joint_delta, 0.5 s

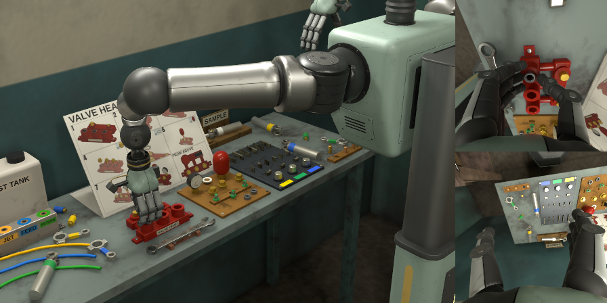R joints 151 36 -132 110 -74 43 62, 476 -241 396, 0 0 -100, 0 100 0, 126, tips 0 -75 145, 23 74 147, 0 74 147, -23 74 147. L joints 100 65 -124 96 -66 2 -65, 474 448 55, -3 0 -100, 100 -9 -3, 22, tips 0 19 145, 23 -15 145, 0 -20 146, -23 -16 145. Torso joints 788. Base. Camera -693 1105 873, 70 -57 -43, -64 -77 -3

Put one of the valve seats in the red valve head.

R501500500501500500500500 L514510505514481501503495t500496500i500500502m500502501r500501501 B500500500
